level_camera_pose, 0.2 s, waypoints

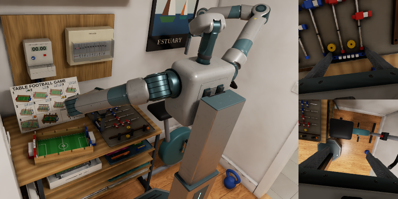R 387 527 1529, 0 100 0, 82 0 57, 128. L -217 1045 1246, 0 100 0, 55 0 -84, 111. Base. Camera 1903, 7 53 84, 99 -14 0
R597632632500600500582500557128 L446761562500600500555500416111 B500500500

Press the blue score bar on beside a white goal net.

L446754561500600500554500416101
